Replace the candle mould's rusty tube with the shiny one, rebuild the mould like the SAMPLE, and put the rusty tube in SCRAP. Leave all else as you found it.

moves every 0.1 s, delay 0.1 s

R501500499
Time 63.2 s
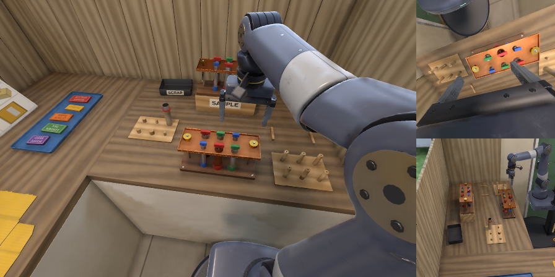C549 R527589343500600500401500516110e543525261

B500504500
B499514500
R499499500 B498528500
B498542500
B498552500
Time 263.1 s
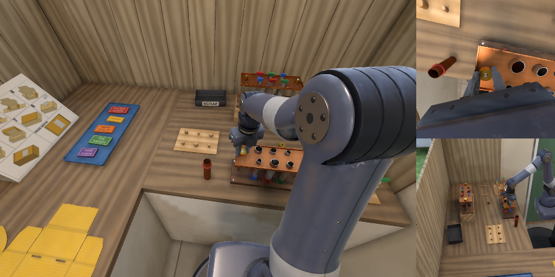C548 R531638356500600500593500536032e538531287

hold
R501500499500497500500
R501500499500482500500
R501499499500465500500
R501499499500452501500
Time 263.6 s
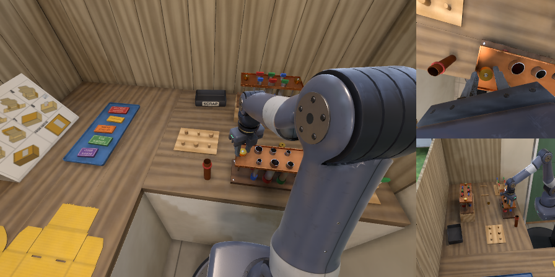C548 R531638356500600500589500546036e539531287

R500499499500446501500
R500500499500444500500
R500500499500443500500
R501500499500443500500
R501499499500443500500
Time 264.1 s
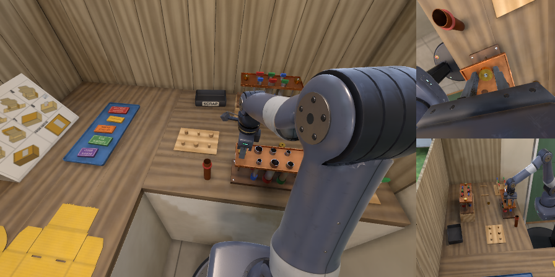C548 R531638356500600500521500598036e539531287

R501499499500443500500
R501499500500443500500
R501500500500444500500
R500500499500443500500
R500500499500442500500
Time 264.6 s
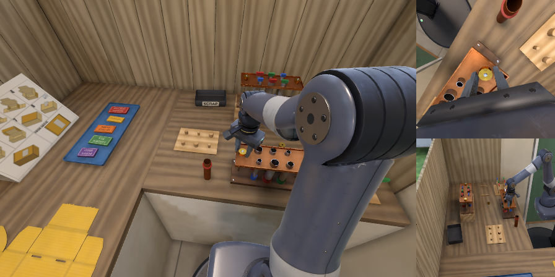C548 R531637356500600500425500566036e539531287

R501499499500443500500
R501499500500444500500
R500499500500444500500
R500500499500442500500
R501500499500443500500
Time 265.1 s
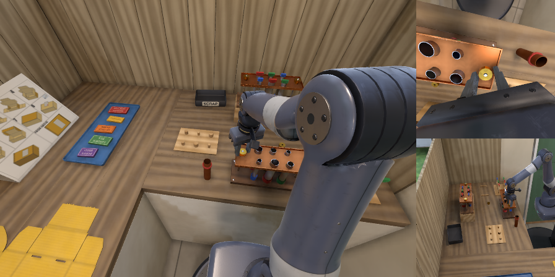C548 R531637356500600500410500455036e539531287

R501499499500443500500
R501499499500442500500
R500499499500443500500
R500500500500443500500
R501500500500442500500
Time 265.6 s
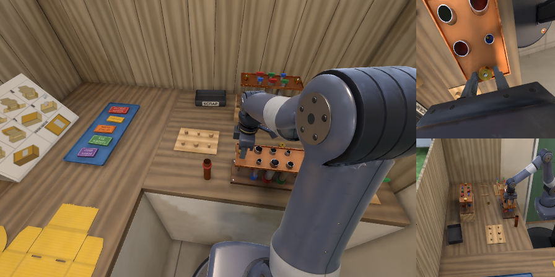C548 R531637356500600500486500401036e539531287

R501500499500444500500
R501499499500444500500
R500499499500444500500
R500499500500451500500
R501499499500460500500
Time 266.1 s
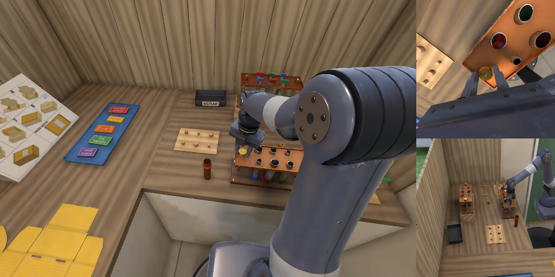C548 R531638356500600500586500448036e539531287

R501500499500477500500
hold
hold
hold
R500499499500500500484
hold
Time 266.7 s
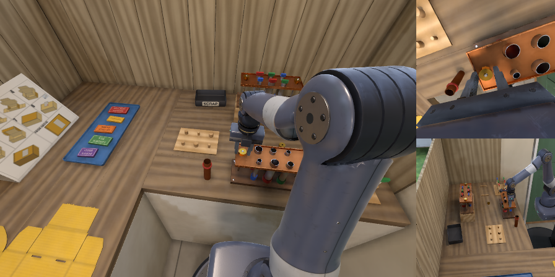C548 R531638356500600500599500484036e539531287

hold
hold
hold
hold
R500499500501510501500
R500500500501527501500
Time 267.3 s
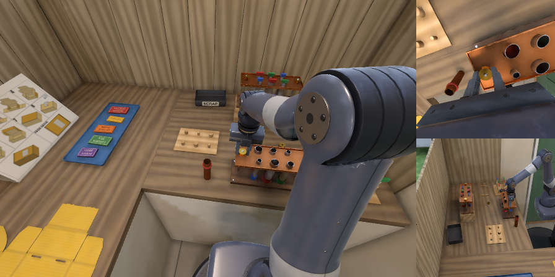C548 R531638356501600500599499484028e538531287

R500500500500542500500
R500499500500552500500
R500499500501556500500
R501499500501557500500
R501499500500558500500
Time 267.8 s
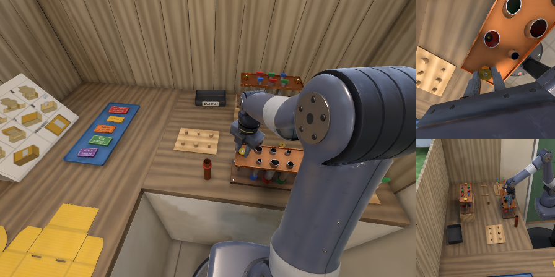C548 R531638356500600500560500420028e538531287

R501500500500557500500
R501500499501558500500
R501500499500556500500
R501500499500557500500
R500500499500557500500
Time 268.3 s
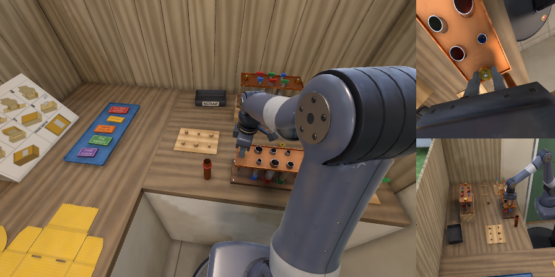C548 R531638356500600500457500410028e539531287

R500500499500557500500
R500499499500557500500
R500499499500558500500
R500499499500557500500
R500499499500557500500
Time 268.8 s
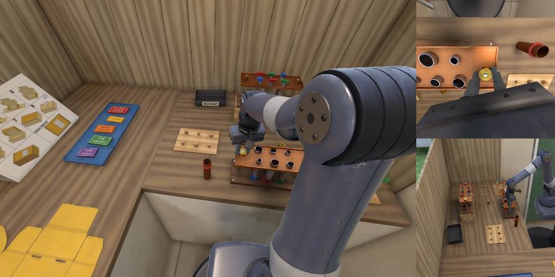C548 R531638356500600500400500493028e539531287

R500499499500557500500
R500499499500558500500
R500499499500558500500
R500499499500557500500
R500499499500558500500
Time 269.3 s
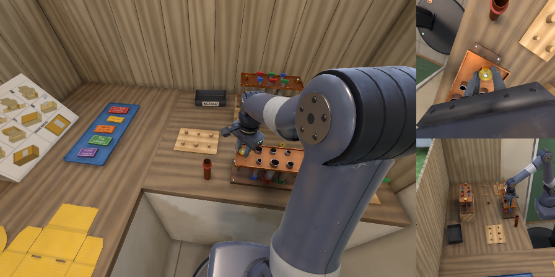C548 R531638356500600500446500584028e539531287

R500499499500558500500
R500499499500557500500
R500499499500557500500
R500499499500558500500
R500499500500553500500
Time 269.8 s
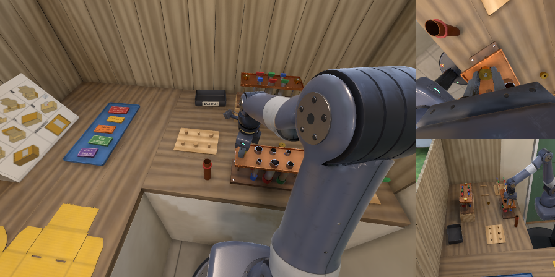C548 R531638356500600500549500587028e539531287

R500499500500545500500
R500499500500532500500
R500499500500515500500
hold
hold
